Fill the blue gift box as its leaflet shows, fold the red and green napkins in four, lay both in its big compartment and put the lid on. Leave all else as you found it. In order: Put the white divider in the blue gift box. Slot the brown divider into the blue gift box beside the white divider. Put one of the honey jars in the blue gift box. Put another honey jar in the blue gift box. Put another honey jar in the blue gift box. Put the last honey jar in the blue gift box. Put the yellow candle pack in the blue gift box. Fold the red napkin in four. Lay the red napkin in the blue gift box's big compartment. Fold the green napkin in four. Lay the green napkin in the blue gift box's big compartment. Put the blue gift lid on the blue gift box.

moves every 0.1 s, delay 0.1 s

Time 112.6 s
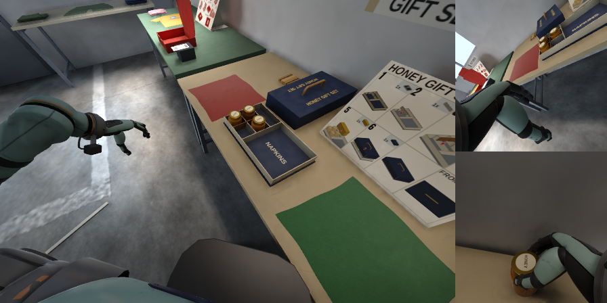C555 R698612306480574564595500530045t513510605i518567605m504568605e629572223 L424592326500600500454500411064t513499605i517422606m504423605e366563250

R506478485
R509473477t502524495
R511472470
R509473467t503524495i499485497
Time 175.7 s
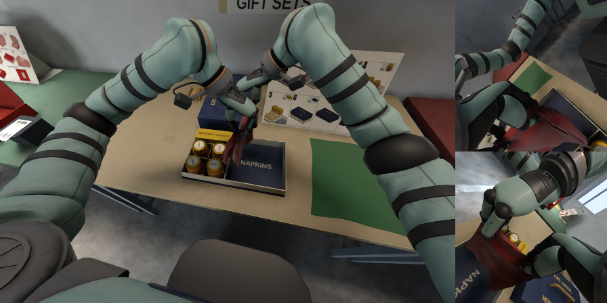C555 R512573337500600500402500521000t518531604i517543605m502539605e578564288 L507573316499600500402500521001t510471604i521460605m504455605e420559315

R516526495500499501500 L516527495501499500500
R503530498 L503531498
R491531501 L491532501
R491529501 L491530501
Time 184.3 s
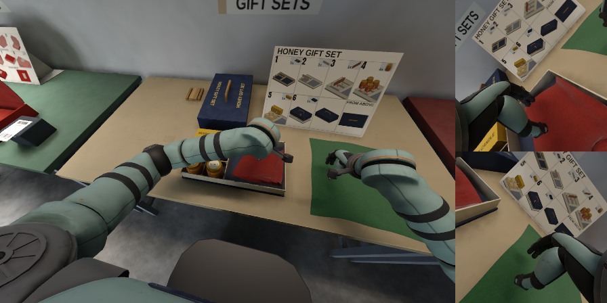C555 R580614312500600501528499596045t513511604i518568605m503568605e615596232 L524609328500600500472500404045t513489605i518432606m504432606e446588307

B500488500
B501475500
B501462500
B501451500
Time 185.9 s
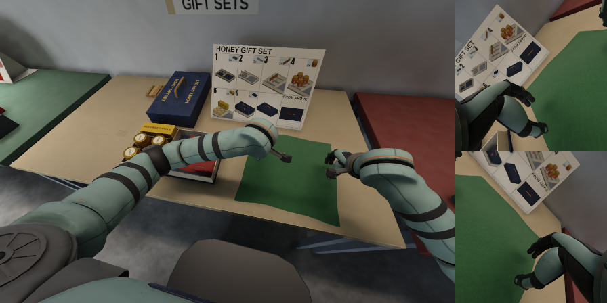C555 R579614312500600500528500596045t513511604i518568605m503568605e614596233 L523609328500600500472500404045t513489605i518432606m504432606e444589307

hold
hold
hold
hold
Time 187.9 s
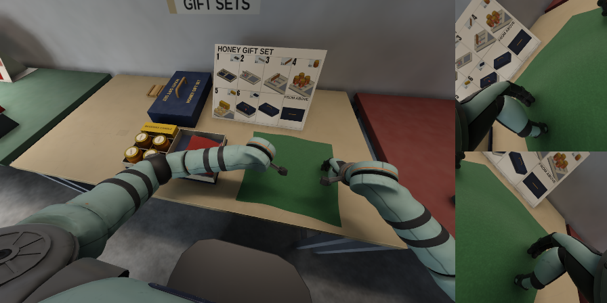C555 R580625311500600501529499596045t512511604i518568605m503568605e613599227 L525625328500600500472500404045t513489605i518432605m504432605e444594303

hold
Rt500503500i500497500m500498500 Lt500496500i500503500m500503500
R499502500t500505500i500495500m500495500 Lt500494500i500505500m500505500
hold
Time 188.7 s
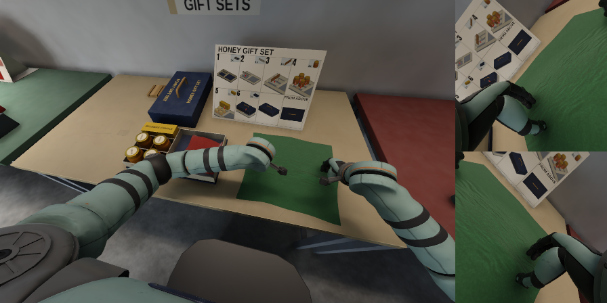C554 R580625312500600501529499596035t512515604i518562605m503562605e613600228 L525625328500600500472500404034t512484605i518437605m504438605e445594304

Rt500504500i500495500m500496500 L499502499t500495500i500505500m500505500
Ri500495500m500496500 Li500506500m500505500
Rt500504500i500495500m500496500 Lt500495500i500506500m500505500
Rt500504500i500495500m500496500 L499503500t500495500i500506500m500505500
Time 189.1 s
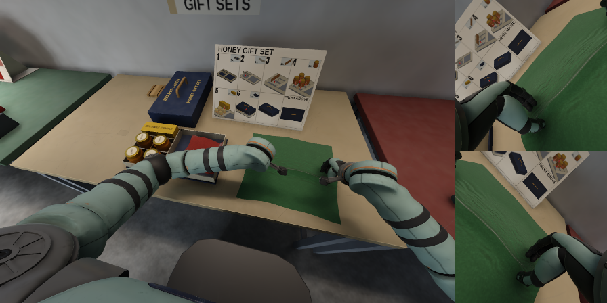C554 R580625312500600501529499596028t512517604i518558605m503557605e613600228 L525625328500600500472500404026t512481605i518442606m504444605e445594304

Rt500505500i500495500m500496500 Lt500494500i500506500m500505500
Ri500495500m500496500 Lt500494500i500506500m500505500
Rt500505500i500494500m500496500 L499502499t500494500i500507500m500505500
Rt500505500i500494500m500496500 Lt500494500i500507500m500505500
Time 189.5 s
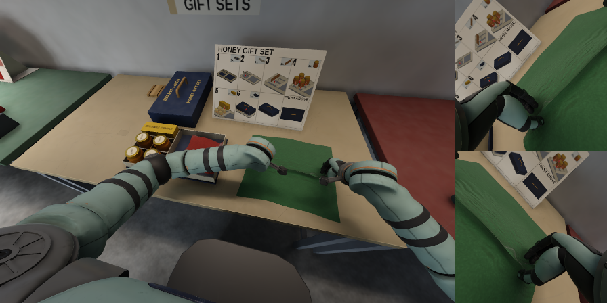C554 R580625312500600501529499596020t512520604i518553606m503553605e613600228 L525625328500600500472500404014t512476605i518448606m504450605e445594304

Rt500505500i500494500m500496500 L499503499t500494500i500507500m500505500
Rt500505500i500494500m500495500 Lt500494500i500507500m500505500
Rt500505500i500494500m500495500 Lt500493500i500507499m500505500
Rt500505500i500494499m500495500 Lt500493500i500508498m500505500
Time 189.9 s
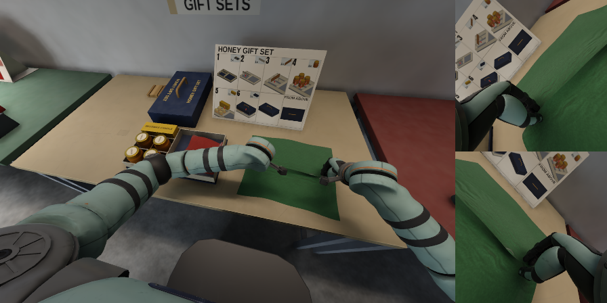C554 R580625312500600501529499596009t513525605i518546606m503548605e613600228 L525624328500600500472500404003t513471605i518455606m504456606e445594304

R500503499t500505500i500493498m500495500 L500503500t500498499i500505499m500506500
Rt500506500i500494498m500495500 Lt501488496i499509497m500503498
Rt500504500m500495500 L499503499t502480493i497513494m500506496
Rt500503499i500499500m500498500 L499502499t502474490i497517492m500507495
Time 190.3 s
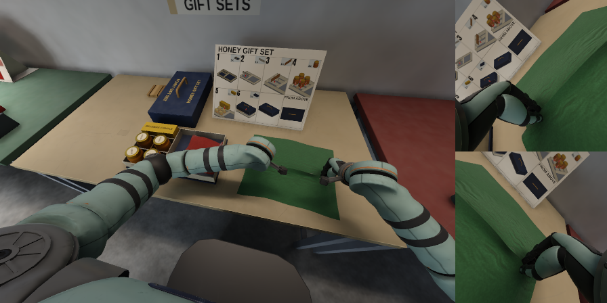C554 R580625312500600501528500596000t513528605i518541605m503542606e613600228 L525624328500600500472500404000t512469605i518457606m504459606e445594304

Rt500510497i499495498m500497498
Rt501518494i498490496m501495497 L500502500
Rt502522491i498487494m501494496 L499503500m501504498
R500502500t502521492
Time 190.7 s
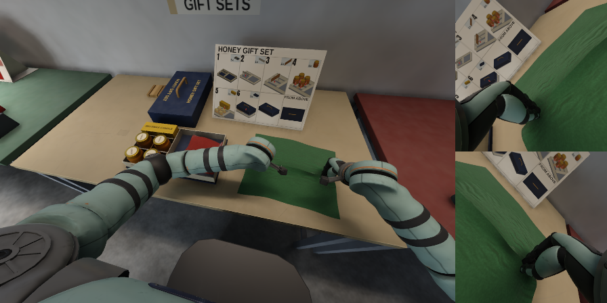C554 R580625312500600500528500596000t512530605i516541605m504540605e613600228 L525625328500600500472500404000t511464604i517460605m503462604e445594304

Rm500495497
hold
Rt502521492m500494497
hold
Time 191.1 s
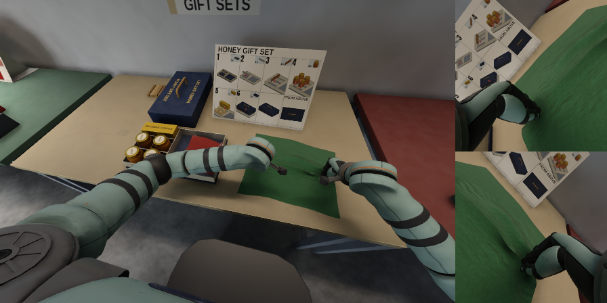C554 R580625312500600500529500596000t513531605i518540605m503540605e613600228 L525625328500600500472500404000t512464604i517460605m503462604e445594304

hold
Ri498487494m501493497
L500499500t503484493i499511495m501502499
Ri498487494 L500500500t502500499i500496501m500491502
Rt503521492 Lt501521501i501478502m499473503
L499498499t501526500i502472500m499471502
R500502499m502494497 L499497499t501528500i501470499m501477500
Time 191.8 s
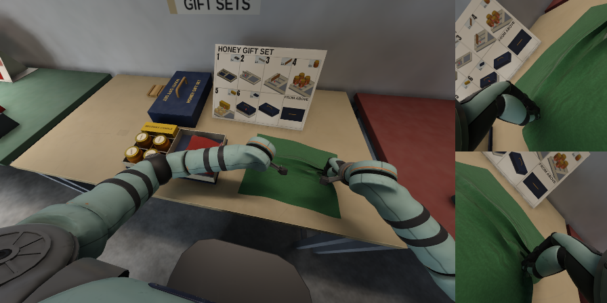C554 R580625311500600500529500596000t512534604i517536603m502539605e613600228 L525624328500600500472500404000t512467604i517456605m503454605e445594303

L499497500t500516499i500477497m502482498
L500496500t500506499i500492499m502486497
Rt503519492 L500495499t500501500i500500501m500495499
L500495499m499502500
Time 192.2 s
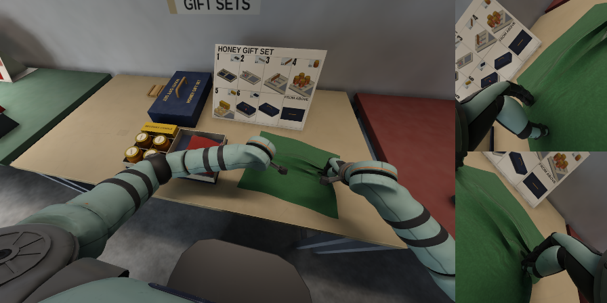C554 R580625311500600501529499596000t512534604i517537604m503539605e613599228 L525623328500600500472500404055t512493604i518426604m504425604e445594304

L499495499
L499495500m500503501
L499496500
L500496500
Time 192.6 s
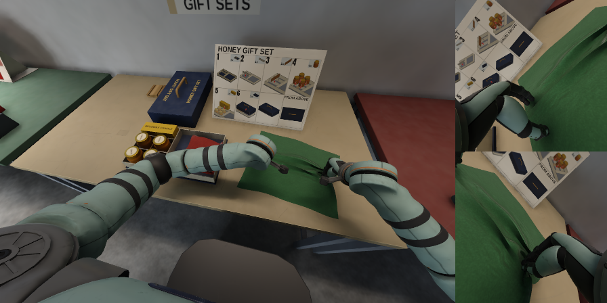C554 R580625311500600501529499596000t512534604i517537604m503539605e613600228 L525622328500600500472500404052t513493605i518428606m503428605e445594304

L500495499
L500495499
L499496500
L499496500
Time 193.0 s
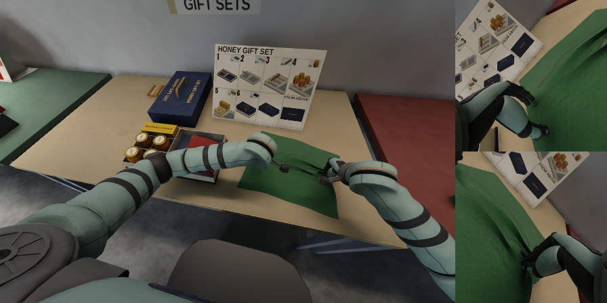C554 R580625311500600501529499596000t512534604i517537604m503539605e613600228 L525620328500600500472500404052t513493605i518428606m504429605e445593304

hold
L500497499
hold
hold
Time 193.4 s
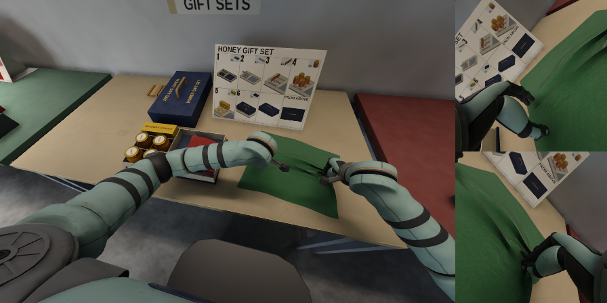C554 R580625311500600501529499596000t512534604i517537604m503539605e613600228 L525619328500600500472500404052t513493605i518428606m504429605e445593304

hold
L500508500
L500515501501500499500
L499514501
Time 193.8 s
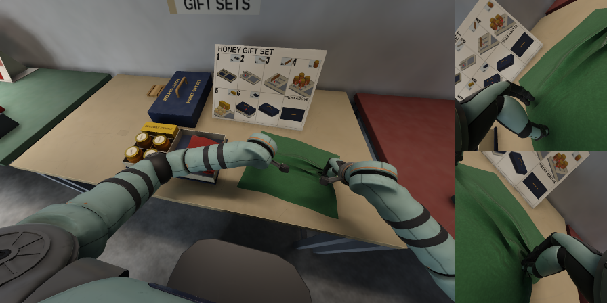C554 R580625311500600501529499596000t512534604i517537604m503539605e613599228 L525622328500600500472500404052t513493605i518428606m504429605e445593304

L499510500500500500500
hold
L500503499
Li500501499
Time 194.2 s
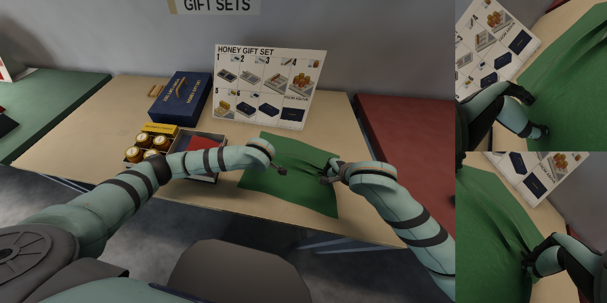C554 R581625312500600501529499596000t512534604i517537604m503539605e613600228 L525625328500600501472501404052t512493604i518429605m504429605e445595303

hold
Lt501497500m500503500
Lt501495500i500506500m500505500
hold
Lt501495500m500505500
Lt501495500i500505500m500504500
Lt501495500m500504500
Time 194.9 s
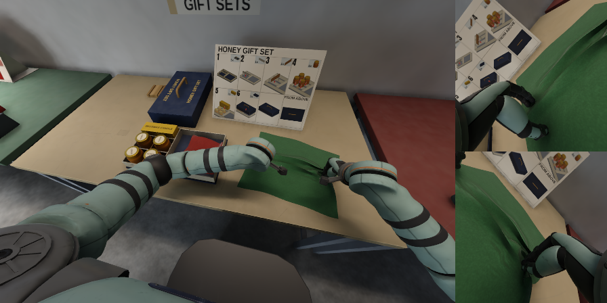C554 R581625312500600501529499596000t512534604i517537604m503539605e613600228 L525625328500600500472500404045t512491604i518434605m504433605e445595303

Li500505500m500504500
Lt500495500i500504500m500504500
Lt500495500i500504500m500504500
Lt500495500i500504500m500504500
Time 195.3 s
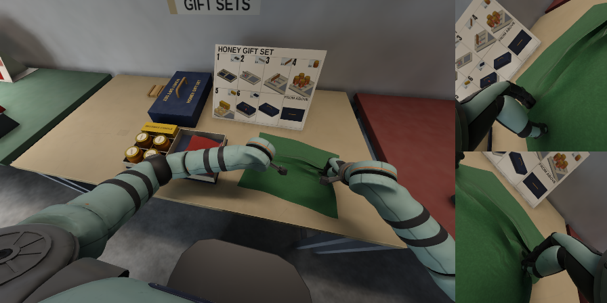C554 R581625312500600501529499596000t512534604i517537604m503539605e613600228 L525625328500600500472500404039t512489604i518438605m504438605e445595303

Lt500495500i500504500m500504500
Lt501495500i500504500m500504500
Lt501495500i500504500m500504500
Lt501495500i500504500m500504500
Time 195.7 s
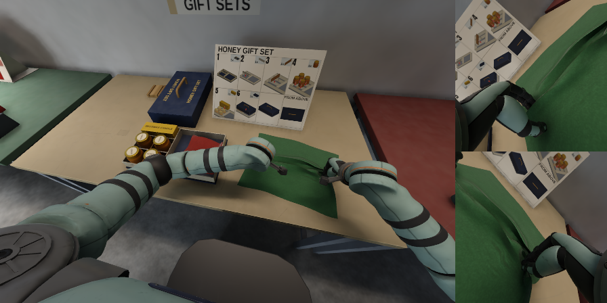C554 R581625312500600501529499596000t512534604i517537604m503539605e613600228 L525625328500600500472500404032t512487604i518442605m504443605e445595303

Lt500495500i500504500m500504500
Lt500495500i500504500m500504500
Lt500494500i500504500m500504500
Li500504500m500504500
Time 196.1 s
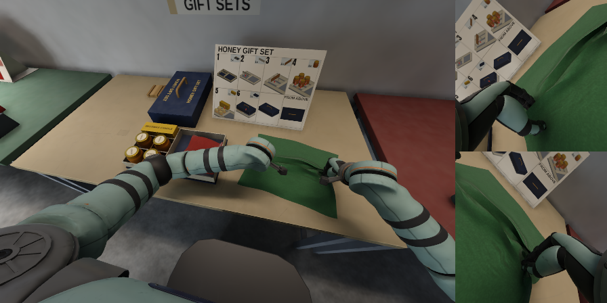C554 R581625312500600501529499596000t512534604i517537604m503539605e613600228 L525625328500600500472500404025t512484604i518447605m504447605e445595303

Lt501494500i500504500m500504500
Lt501494500i500504500m500504500
Lt501493500i500504500m500504500
L499502500t501493500i500504500m500504500
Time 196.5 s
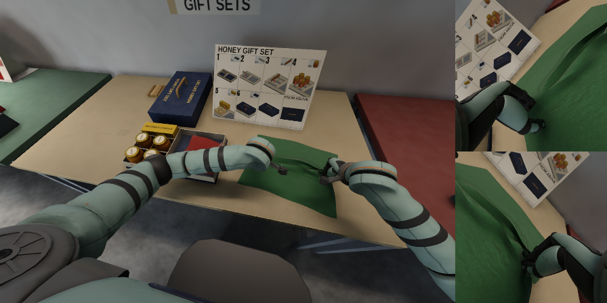C554 R581625312500600501529499596000t512534604i517537604m503539605e613600228 L525625328500600500472500404018t512481605i518451605m504452605e445595303

Lt501492499i500505500m500504500
L499503500t500492499i500505500m500504500
Lt500497499i500506499m500504500
Li500506499m500504500
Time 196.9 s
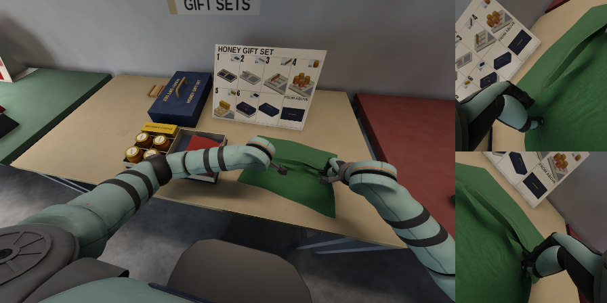C554 R581625312500600501529499596000t512534604i517537604m503539605e613600228 L525625328500600500472500404007t513476604i518455606m504457605e445595303

Lt500501500m500505500
Lt500495499i500502499m500500499
L499503499t501487497i499506497m500501498
Lt502480494i499510495m500504497
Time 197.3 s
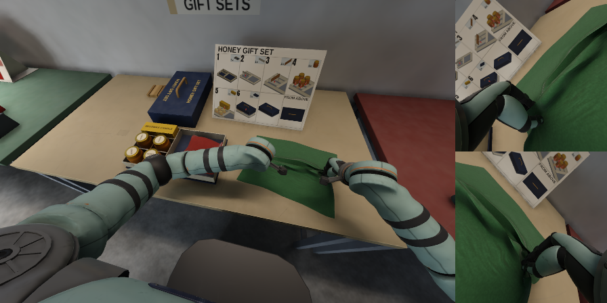C554 R580625312500600501529499596000t512534604i517537604m503539605e613600228 L525625328500600500472500404003t513475604i518460605m504461605e445595303

Lt502481494
hold
Li499511496
Lt502482494m501505498
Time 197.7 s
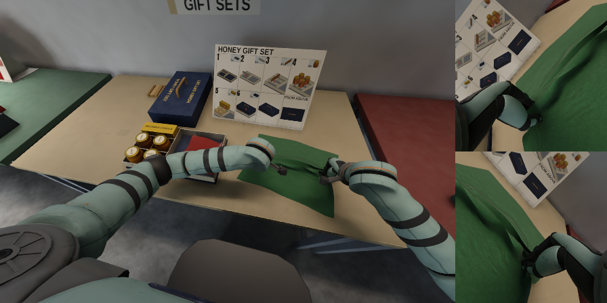C554 R581625312500600501529499596000t512534604i517537604m503539605e613600228 L525625328500600500472500404000t513472604i517460605m503460604e445595303

Li499512495
Lt502481493m501506497
R500499500 Lt502480493i500513494
Rt502510496i500500499m500502499
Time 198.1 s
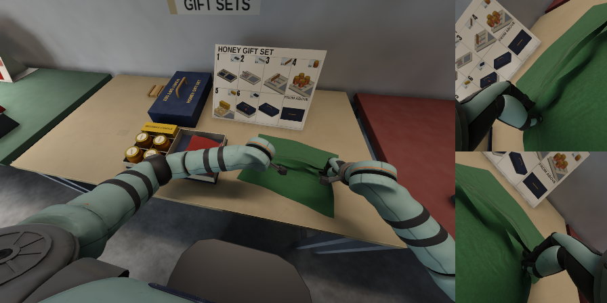C554 R581625312500600500529499596000t512534604i517537604m503539605e613600228 L525625328500600500472500404000t513472604i518461605m502461604e445595303

R499500499t501489501i501518503m500520502 Lm502506497
R499499499t501473501i502534502m500529501
R499497500t501471501i502534501m501531500
R499497500t500478499i499527498m501524498
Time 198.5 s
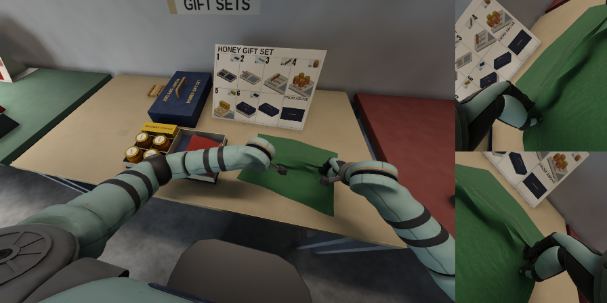C554 R580624311500600501528499596026t513520605i519558607m503559606e613599228 L525625328500600500472500404000t513472604i517460605m503461605e445595303

R499497500t500490499i497518496m501512499
R500496500i498504499m500503500
R500495500i500498501
R499495500
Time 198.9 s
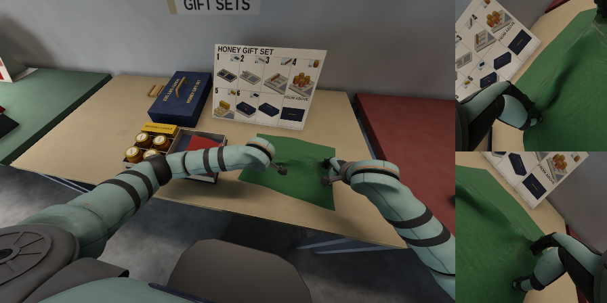C554 R580623311500600500528500596059t513505604i517578604m504576605e613599228 L525625328500600500472500404000t513472604i517461605m504461605e444595303

R499496500
R499496499
R499495499
R499495500
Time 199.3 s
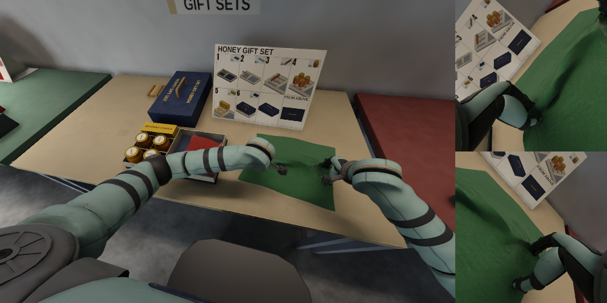C554 R580622311500600500528500596057t513505604i518574606m504575605e613599229 L525625328500600500472500404000t513472604i517461605m504461605e444595303

R499496500
R500496500
R500496500
R499496500
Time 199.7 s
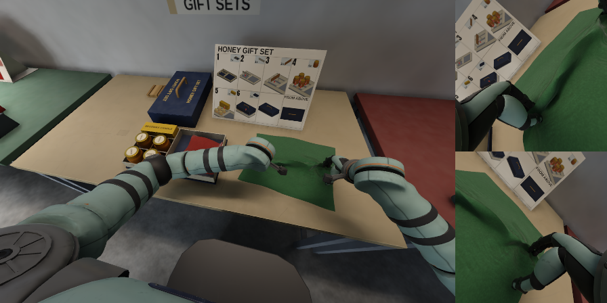C554 R580620311500600500529500596057t513505604i518574606m504575605e613598229 L525625328500600500472500404000t513472604i517461605m504461605e444595303

R499496500
R499496500
hold
hold
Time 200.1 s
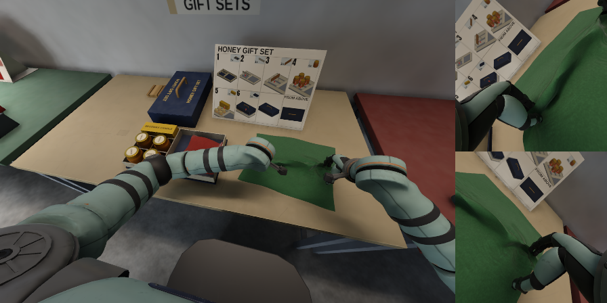C554 R580619311500600500528500596057t513505604i518574606m504575605e614598230 L525625328500600500472500404000t513472604i517461605m504461605e444595303

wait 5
R500507500499500500500
R501515500
R500514500
R500510500
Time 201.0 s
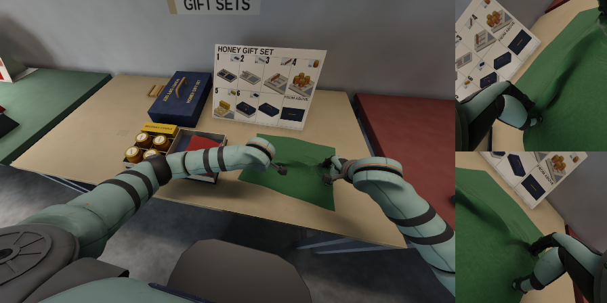C554 R581623311500600500528500596057t513505604i518574606m504575605e613599229 L525625328500600500472500404000t513472604i517461605m504461605e444595303

hold
R499503499
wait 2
Rt500505500i500496500m500495500
hold
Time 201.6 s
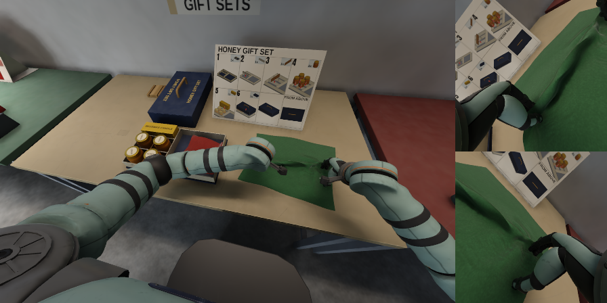C554 R581625312500600500529500596057t513505604i518574605m504574605e613600228 L525625328500600500472500404000t513472604i517460605m504461605e445595303

R499502500i500495500
Rt500505500i500495500m500495500
Rt500505500i500495500m500495500
Rt500505500i500495500
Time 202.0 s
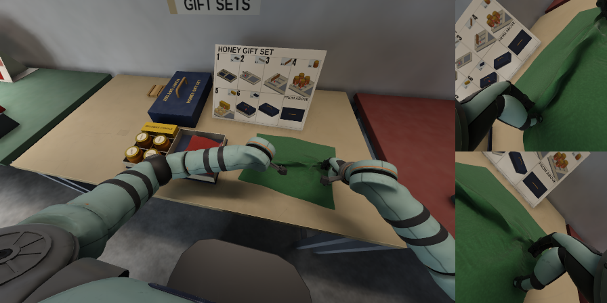C554 R581625312500600500529500596049t512508604i518571605m504569605e613599228 L525625328500600500472500404000t513472604i517460605m504461605e445595303

Rt500505500i500495500m500496500
R500502499t500505500i500495500m500496500
Ri500495500m500496500
Rt500505500i500495500m500496500
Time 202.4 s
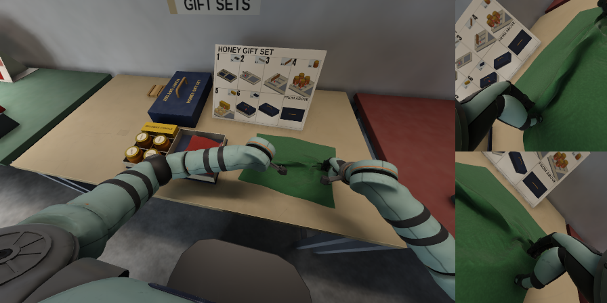C554 R581625312500600500529500596041t512512604i518566605m504564605e613599228 L525625328500600500472500404000t513472604i517460605m504461605e445595303

R499502499i500495500m500496500
Rt500504500i500495500m500496500
Rt500504500i500495500m500496500
Rt500504500i500495500m500496500
